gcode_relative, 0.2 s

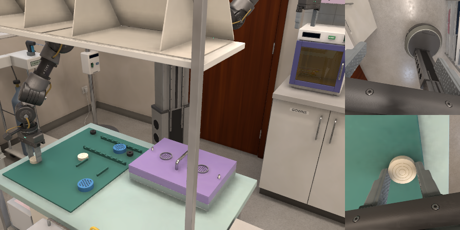R 81 -814 28, 0 0 -100, -91 -41 0, 42. L 399 411 511, 0 0 -100, 0 -100 0, 110. Base. Camera 1314 -957 760, -75 50 -43, 55 83 1

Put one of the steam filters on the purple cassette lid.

T1 G91 G1 X0.2 Y0.2 Z3.3 A0.0 B0.0 C0.0 S33.5
